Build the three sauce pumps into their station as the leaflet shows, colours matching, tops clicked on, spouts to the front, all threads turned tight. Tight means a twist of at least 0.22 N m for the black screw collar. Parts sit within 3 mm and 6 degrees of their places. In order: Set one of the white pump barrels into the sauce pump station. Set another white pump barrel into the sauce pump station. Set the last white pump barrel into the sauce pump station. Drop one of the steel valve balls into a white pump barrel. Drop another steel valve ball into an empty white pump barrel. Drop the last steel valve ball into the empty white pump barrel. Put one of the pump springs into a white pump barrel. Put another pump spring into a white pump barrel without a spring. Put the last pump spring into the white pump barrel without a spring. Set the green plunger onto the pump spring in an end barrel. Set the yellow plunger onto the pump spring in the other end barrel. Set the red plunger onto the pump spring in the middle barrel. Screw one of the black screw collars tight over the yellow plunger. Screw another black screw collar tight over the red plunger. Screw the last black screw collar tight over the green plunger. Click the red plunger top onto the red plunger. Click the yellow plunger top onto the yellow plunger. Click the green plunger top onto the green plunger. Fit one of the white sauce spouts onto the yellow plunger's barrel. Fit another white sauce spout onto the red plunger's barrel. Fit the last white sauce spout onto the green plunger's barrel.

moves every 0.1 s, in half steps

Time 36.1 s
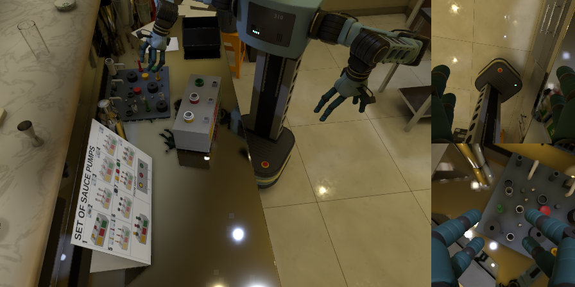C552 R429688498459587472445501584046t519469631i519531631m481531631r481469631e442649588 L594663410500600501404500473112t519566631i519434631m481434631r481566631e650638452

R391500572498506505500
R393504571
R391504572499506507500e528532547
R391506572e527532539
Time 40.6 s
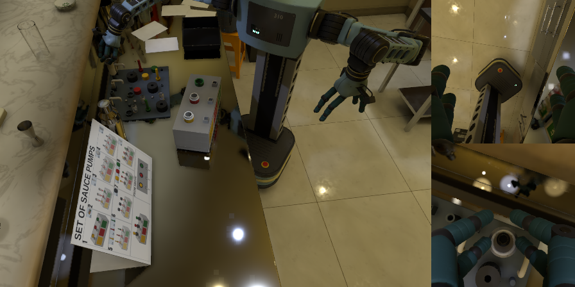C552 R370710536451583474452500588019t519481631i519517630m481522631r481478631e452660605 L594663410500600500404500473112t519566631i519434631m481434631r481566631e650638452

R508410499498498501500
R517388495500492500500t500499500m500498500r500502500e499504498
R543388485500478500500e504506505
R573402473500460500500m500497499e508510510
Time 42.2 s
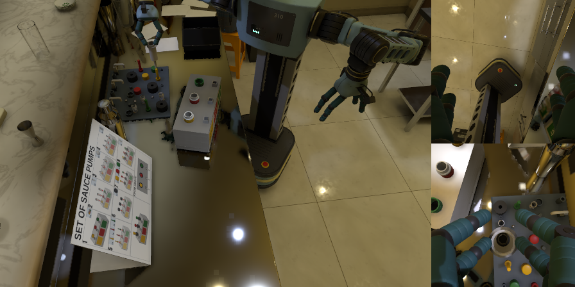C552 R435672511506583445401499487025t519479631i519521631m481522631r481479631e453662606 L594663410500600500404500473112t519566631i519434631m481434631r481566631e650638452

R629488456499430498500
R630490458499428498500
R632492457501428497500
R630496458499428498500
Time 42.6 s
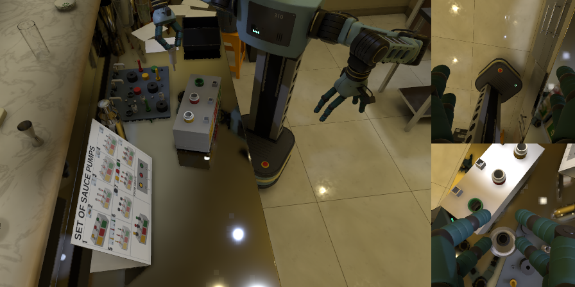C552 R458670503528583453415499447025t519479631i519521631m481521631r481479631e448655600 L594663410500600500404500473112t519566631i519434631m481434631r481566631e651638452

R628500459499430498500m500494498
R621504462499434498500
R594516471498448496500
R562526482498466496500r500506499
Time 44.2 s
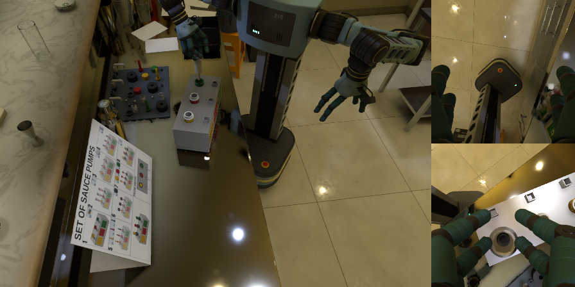C552 R483674496548583471448500415025t519479631i519521631m481521631r481479631e442645585 L594663410500600500404500473112t519566631i519434631m481434631r481566631e651638452

R499500503
R498504505497500499500
R498518505
R500534504m500492498
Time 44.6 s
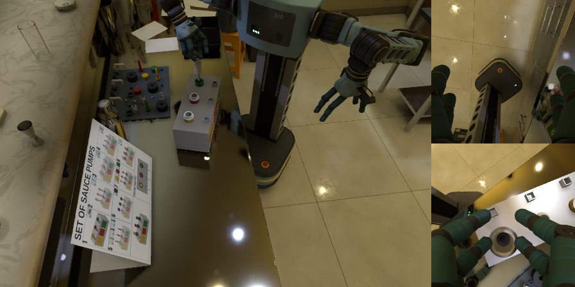C552 R483676496548582470448499415025t519479631i519521631m481521631r481479631e442646587 L594663410500600501404500473112t519566631i519434631m481434631r481566631e651638452

R501542502
R501540502r500508498
R501536502
R502532504m500492497
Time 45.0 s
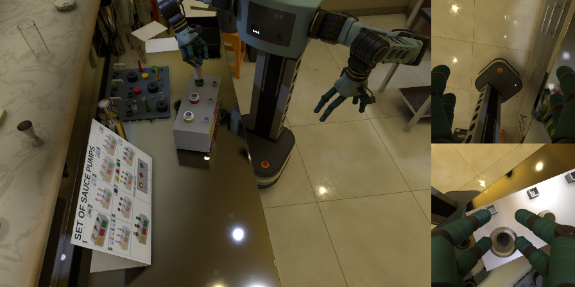C552 R483684496548582470448499415025t519479631i519521631m481521631r481479631e442648588 L594663410500600501404500473112t519566631i519434631m481434631r481566631e651638452

R502528504
R501524502
R501520502
R501516502
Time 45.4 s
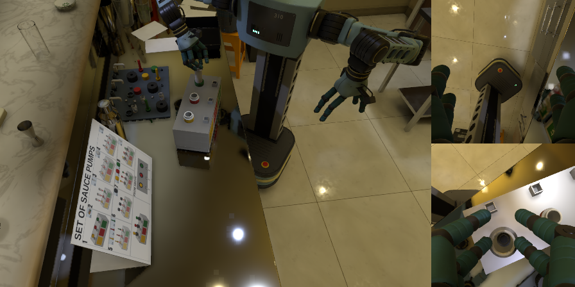C552 R483688496548582470448499415025t519479631i519521631m481521631r481479631e442649588 L594663410500600500404500473112t519566631i519434631m481434631r481566631e651638452

hold
hold
Rm500492498
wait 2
R501518502
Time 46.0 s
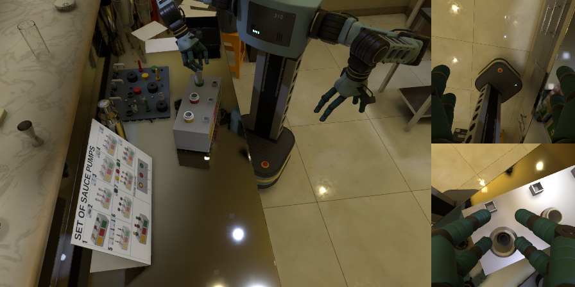C552 R483689496548582470448499415025t519479631i519521631m481521631r481479631e442649588 L594663410500600500404500473112t519566631i519434631m481434631r481566631e651638452

R501536502r500509497
R501552502
R501556502500500500500m500491498
R501552502
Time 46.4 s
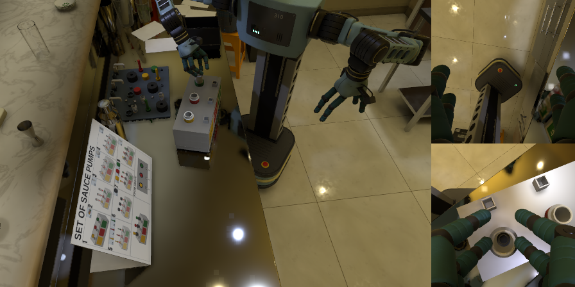C552 R483697496548582470448500415025t519479631i519521631m481521631r481479631e442651588 L594663410500600500404500473112t519566631i519434631m481434631r481566631e651638452

R501542502
R499528503
R500518504
hold
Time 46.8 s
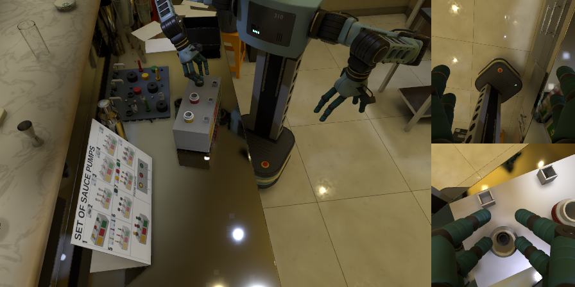C552 R483703496548582470448500415025t519479631i519521631m481521631r481479631e442652588 L594663410500600500404500473112t519566631i519434631m481434631r481566631e651638452

R501504502
Rm500490497r500508498
hold
hold
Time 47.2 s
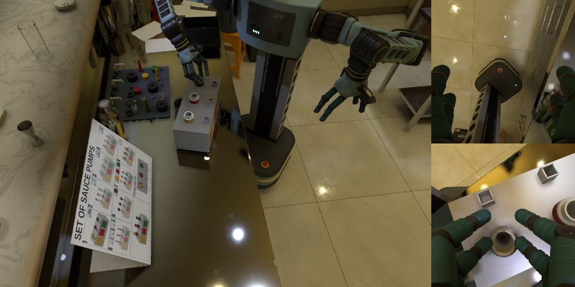C552 R483703496548582470448500415025t519479631i519521631m481521631r481479631e442652588 L594663410500600500404500473112t519566631i519434631m481434631r481566631e651638452

Rt500498500i500509500m500509500r500491500
Ri500512500m500512500r500490500
Ri500512500m500512500r500490499
Rm500509500r500491499
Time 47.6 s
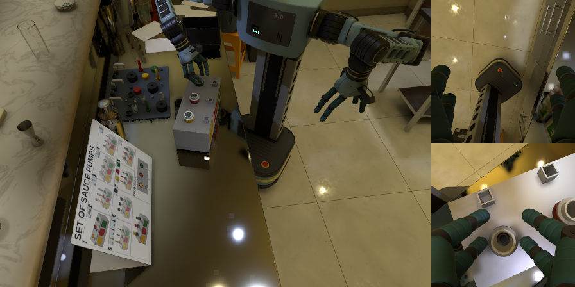C552 R483703496548582470448500415036t519478631i519530631m481530631r481471631e442652588 L594663410500600500404500473112t519566631i519434631m481434631r481566631e651638452

Ri500504500m500502500r500496500
Rr500499500
Rm500498500
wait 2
R501484502
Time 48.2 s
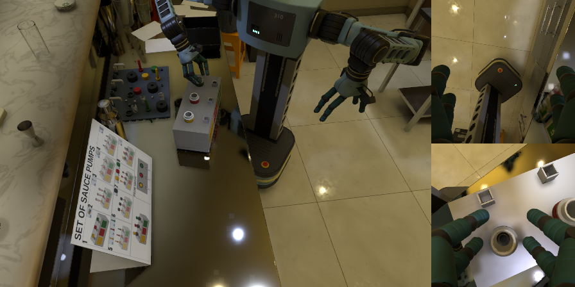C552 R483703496548582470448500415040t519477631i519534631m481532631r481468631e442652588 L594663410500600500404500473112t519566631i519434631m481434631r481566631e651638452

R501472502
R501464502
R501466502
R501476502
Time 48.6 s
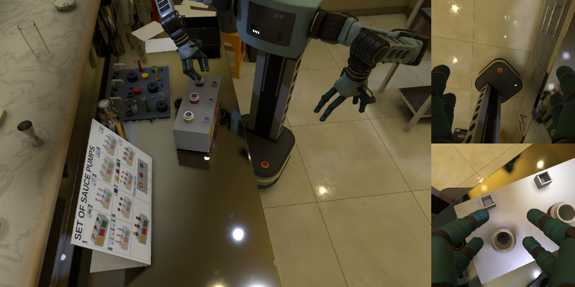C552 R483697496548582470448499415040t519477631i519534631m481532631r481468631e442651588 L594663410500600500404500473112t519566631i519434631m481434631r481566631e651638452

hold
hold
hold
Rm500493500r500508500
Rm500489500r500509501
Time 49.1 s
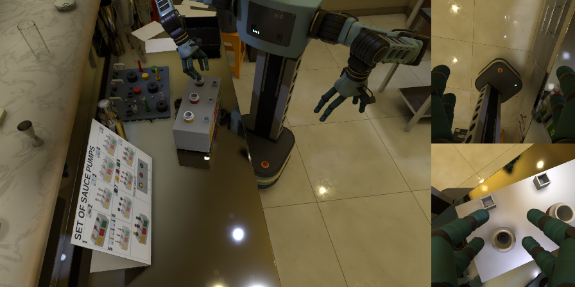C552 R483697496548582470448500415040t519477631i519534631m481529631r481471631e442651588 L594663410500600500404500473112t519566631i519434631m481434631r481566631e651638452

Rr500509501
Rm500490500r500509500
Rr500508500
hold
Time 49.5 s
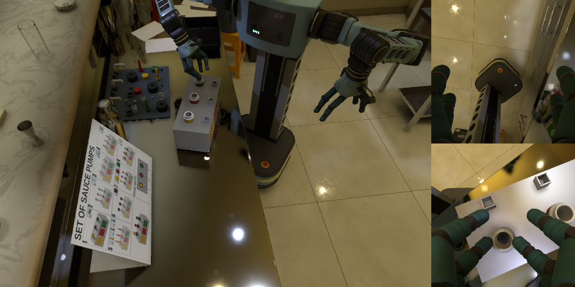C552 R483697496548582470448500415040t519477631i519534631m481518631r481481631e442651588 L594663410500600500404500473112t519566631i519434631m481434631r481566631e651638452

hold
hold
hold
R484494502504518505500
R463488504506536510500
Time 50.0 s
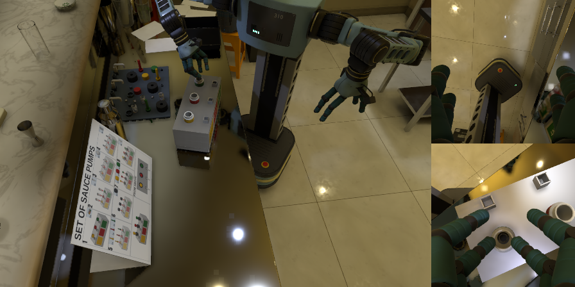C552 R482697496547583469446500416040t519477631i519534631m481517631r481483631e443651589 L594663410500600501404500473112t519566631i519434631m481434631r481566631e651638452

R446490505510550513500
R438496506512558514500
R433502505516562513500
R431506504518564512500
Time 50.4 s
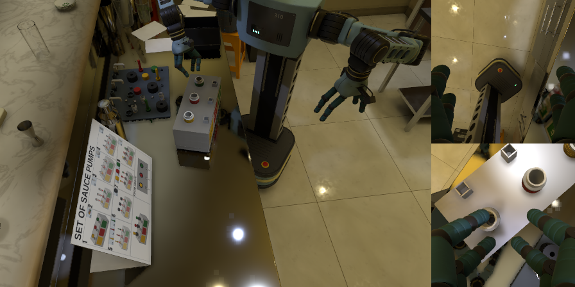C552 R471696497529588463421500438040t519477631i519534631m481517631r481483631e444652593 L594663410500600500404500473112t519566631i519434631m481434631r481566631e651638452

R429510505519564510500
R429512505519564510500
R429516505519564510500
R427518506520564507500
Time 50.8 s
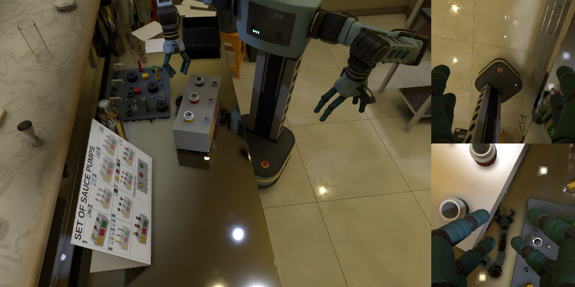C552 R458698497510593466404501473040t519477631i519534631m481517631r481483631e444652592 L594663410500600500404500473112t519566631i519434631m481434631r481566631e651638452

R428522508521562504500
R426524508522562502500
R424528509522564500500
R424530509522564500500
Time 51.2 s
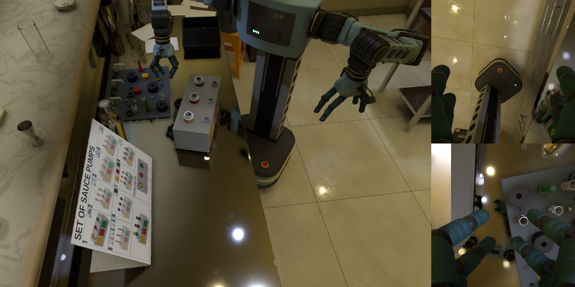C552 R444702499499597477401501510040t519477631i519534631m481517631r481483631e442651588 L594663410500600500404500473112t519566631i519434631m481434631r481566631e651638452

R425536511521564498500e490490465
R425542511522564495500e489490463
R423552512519564492500e490490459
R424562514518562491500e490496459
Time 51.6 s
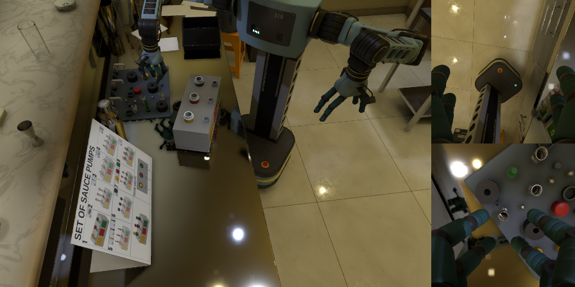C552 R431710500496599491412501548040t519477631i519534631m481517631r481483631e440650582 L594663410500600500404500473112t519566631i519434631m481434631r481566631e651638452

R432576513516556491500
R444588512512546493500
R465586510507530495500
R483570507504516498500
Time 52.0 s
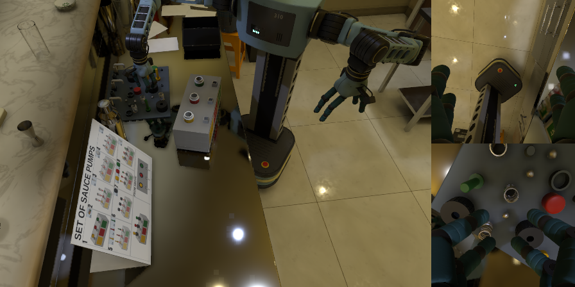C552 R420724502500600500430500571040t519477631i519534631m481517631r481483631e439651575 L594663410500600500404500473112t519566631i519434631m481434631r481566631e651638452

R495542504
hold
hold
hold
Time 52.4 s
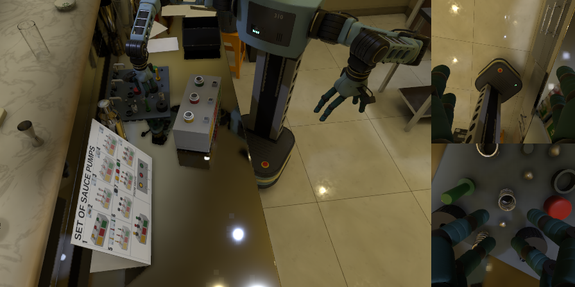C552 R420729503500600500431500573040t519477631i519534631m481517631r481483631e439652574 L594663410500600500404500473112t519566631i519434631m481434631r481566631e651638452

hold
R502518499
R502536499
R503552501
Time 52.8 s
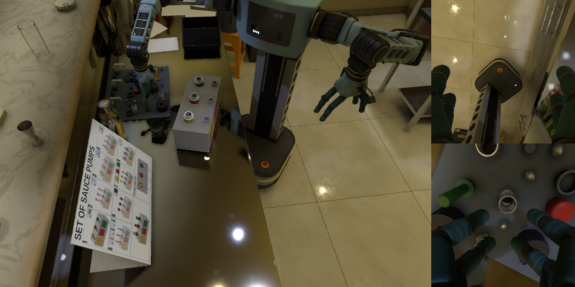C552 R420732502500600500431500573040t519477631i519534631m481517631r481483631e439652573 L594663410500600500404500473112t519566631i519434631m481434631r481566631e651638452

R503556501
R503546501
R503534501
R501518502
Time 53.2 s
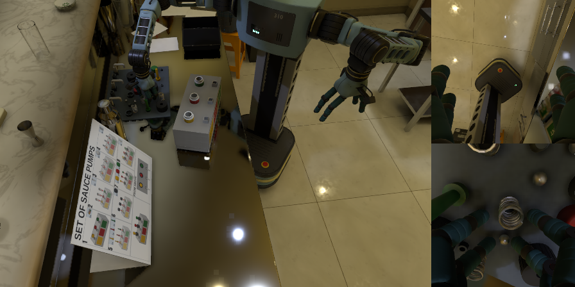C552 R420741502500600501431500573040t519477631i519534631m481517631r481483631e438655570 L594663410500600500404500473112t519566631i519434631m481434631r481566631e651638452

R501508502
hold
R501502502
Rm500499499
hold
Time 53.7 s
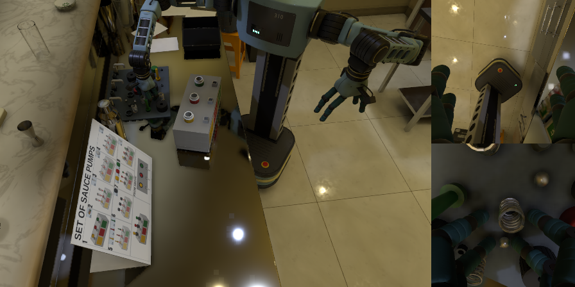C552 R420742502500600500431500573040t519477631i519534631m481517631r481483631e438655570 L594663410500600500404500473112t519566631i519434631m481434631r481566631e651638452

R501504502r500500499
hold
hold
R499502503t500499501m500501501
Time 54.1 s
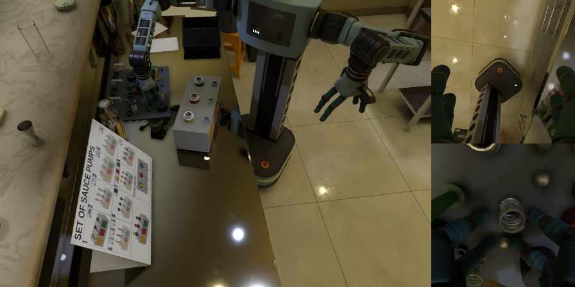C552 R420742502500600500431500573040t519478631i519534631m481516630r481483630e438655570 L594663410500600500404500473112t519566631i519434631m481434631r481566631e651638452

R499500503i500501500r500500501
hold
R501500502t500499501
R501500502m500501500
R501500502500500500500
hold
Rt501499500m500496500r500504500
Rt501499499m500495500
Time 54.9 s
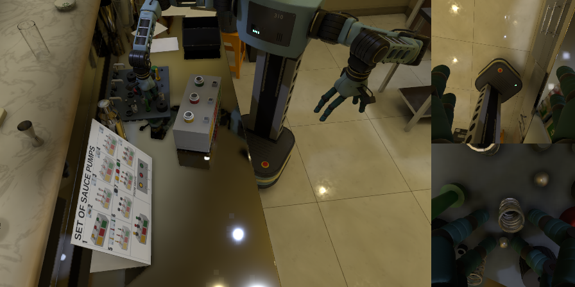C552 R420741502500600500431500573041t519477632i519535631m481516631r481485631e438655570 L594663410500600500404500473112t519566631i519434631m481434631r481566631e651638452

Rt501499498
Rt500500498r500502500
Rt499500499m500496499r500504499
Rt499501501m500495499r500505499
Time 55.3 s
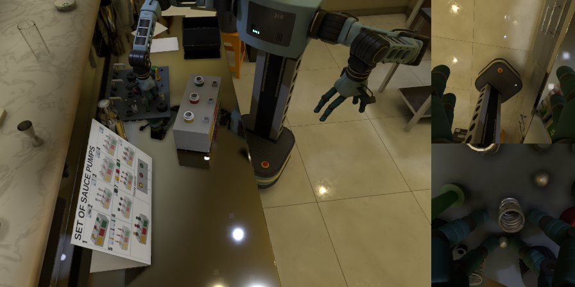C552 R420741502500600500431500573041t519477630i519535631m481514631r481486631e438655570 L594663410500600500404500473112t519566631i519434631m481434631r481566631e651638452

Rm500493498r500507498
Rm500492498r500507498
Rr500508497
Rm500492498r500509497
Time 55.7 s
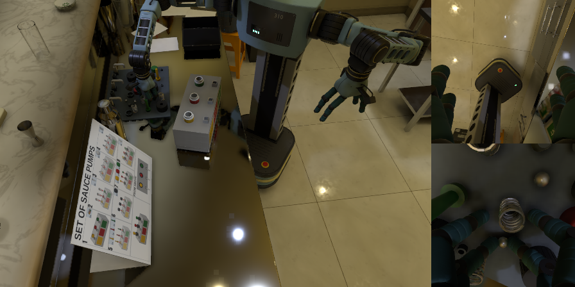C552 R420741502500600500431500573041t518478631i519535631m481512631r481487631e438655570 L594663410500600500404500473112t519566631i519434631m481434631r481566631e651638452

Rm500492497r500510496
hold
Rr500511495
Rm500493496
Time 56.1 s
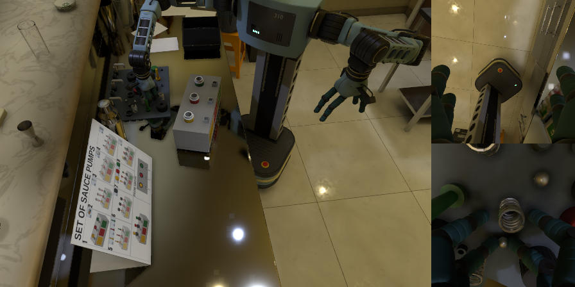C552 R420741502500600500431500573041t518478631i519535631m481512631r481487631e438655570 L594663410500600500404500473112t519566631i519434631m481434631r481566631e651638452

R501496502
R501476502
R502448499
R510416492
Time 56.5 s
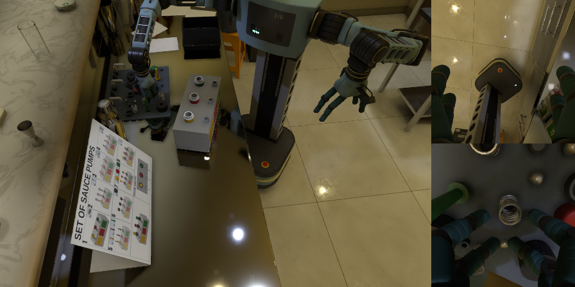C552 R420736502500600500431500573041t518478631i519535631m481514631r481488630e438654571 L594663410500600501404500473112t519566631i519434631m481434631r481566631e651638452

R520396479
R534390460500502500500
R547396444500504500500e498466464
R558408431502504499500
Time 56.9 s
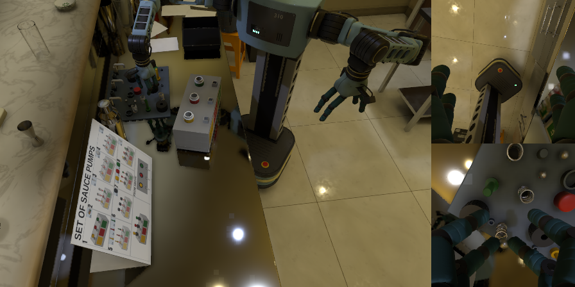C552 R426718495500600499432500574041t518478631i519535631m481514631r481488630e438650571 L594663410500600500404500473112t519566631i519434631m481434631r481566631e651638452

R565420422502504499500
R571432415502506499500
R574440412500506500500
R577448408499506498500
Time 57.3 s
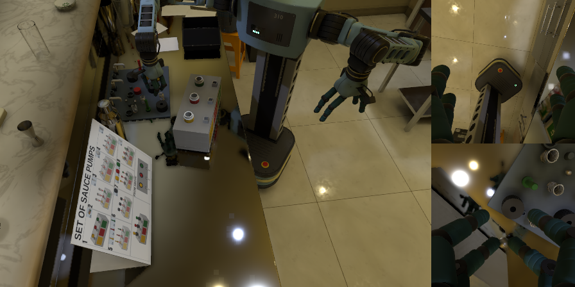C552 R438706480499600500435499576041t518478631i519535631m481514631r481488630e439644558 L594663410500600500404500473112t519566631i519434631m481434631r481566631e651638452

R579454408499506498500
R580462405499506498500e529474402
R581468402498506501500
R581474402498506501500
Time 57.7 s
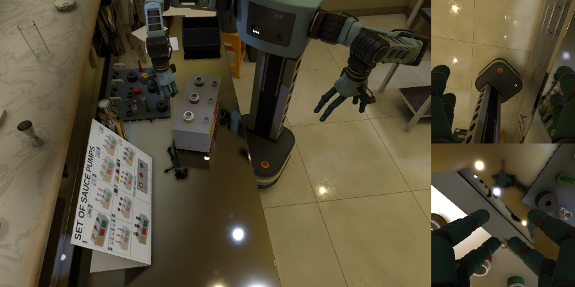C552 R452699462500600501438499578041t518478631i519535631m481514631r481488630e444640541 L594663410500600500404500473112t519566631i519434631m481434631r481566631e651638452

R581480402498506501500
R580490405497506499500
R574500412497506499500
R553520440
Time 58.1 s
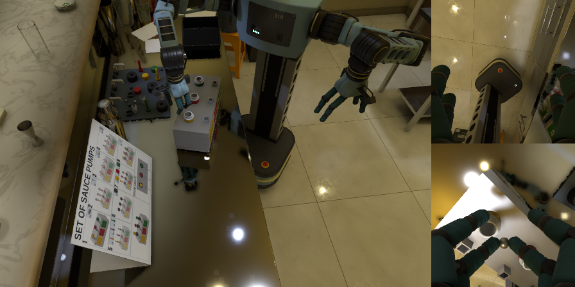C552 R466698446500600501441500581041t518478631i519535631m481514631r481488630e453639523 L594663410500600500404500473112t519566631i519434631m481434631r481566631e651638452

R528534469498502501500
R509530490
R500518500
hold
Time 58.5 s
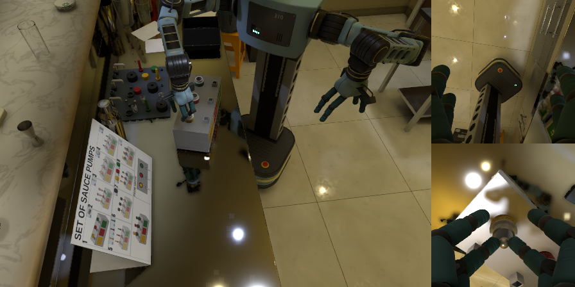C552 R468703443500600500441500581041t518478631i519535631m481514631r481488630e457641519 L594663410500600500404500473112t519566631i519434631m481434631r481566631e651638452

hold
hold
hold
hold
R498498505
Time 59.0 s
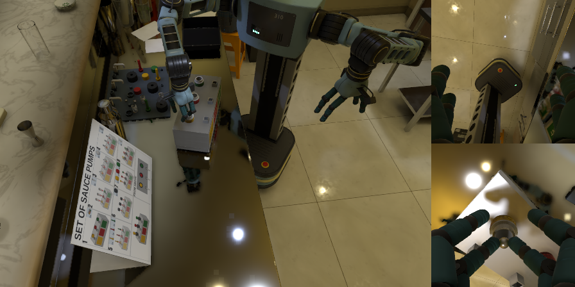C552 R468703443500600500441500581041t518478631i519535631m481514631r481488630e457642519 L594663410500600501404500473112t519566631i519434631m481434631r481566631e651638452

R496498506
hold
hold
hold
Rt500490500i500510500m500504500r500495500
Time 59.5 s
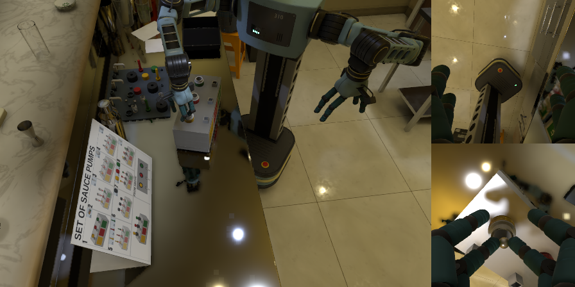C552 R468703443500600500441500581041t518478631i519535631m481514631r481488630e456642519 L594663410500600501404500473112t519566631i519434631m481434631r481566631e651638452

Rt500474501i500513500m500507500r500492500
Rt500474501i500514499m500508499r500492499
Rt500473498i500516498m500504500r500494500
Rt500472494i500513498m500499500r500499500
